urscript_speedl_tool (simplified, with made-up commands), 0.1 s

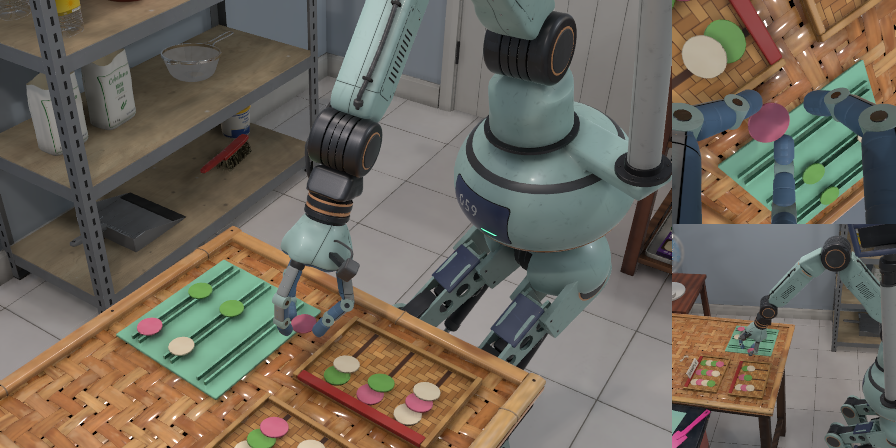R -52 768 848, -25 92 -31, -97 -21 16, 38, tips 0 -28 147, 23 13 146, -24 14 146. Base. Camera 853, 0 58 81, 100 0 0

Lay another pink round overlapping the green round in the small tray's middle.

speedl(in_tool([0.049, -0.217, -0.010, 0.10, -0.09, 0.03]), a=5)
rq_move(190)
set_thumb([0.000, 0.000, 0.000])
set_index([0.000, 0.000, 0.000])
set_middle([0.000, 0.000, 0.000])
set_base([0.000, 0.000, 0.00])
